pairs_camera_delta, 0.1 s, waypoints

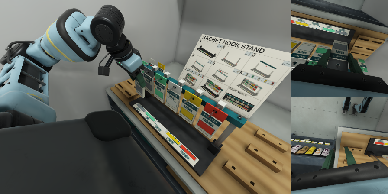R 313 198 119, 0 75 66, -85 -34 39, 32. L -30 -64 451, 30 54 79, -61 -53 59, 54. Base. Head 51 41. Camera 1296, 0 -75 -66

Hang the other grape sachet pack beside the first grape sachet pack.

R: position x=+1 y=+0 z=+0 rotation rx=-0.1 ry=+0.0 rz=-0.1 | L: position x=+0 y=-1 z=+1 rotation rx=-0.3 ry=-0.4 rz=-0.7 grip=-10 | base forward=+0 left=+0 turn_left=+0.0 | head pan=-0.1 tilt=+0.0
